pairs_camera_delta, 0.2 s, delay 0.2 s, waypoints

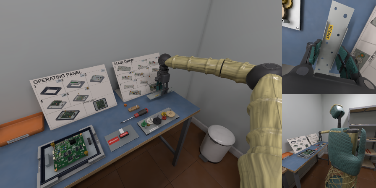R 153 -26 942, 0 81 58, -51 -50 70, 54. Base. Head -20 35. Camera 605, 0 -81 -58

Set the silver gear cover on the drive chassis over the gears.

position x=-15 y=+14 z=-83 rotation rx=-0.4 ry=-0.3 rz=-0.5 grip=-10 | base forward=+0 left=+0 turn_left=+0.0
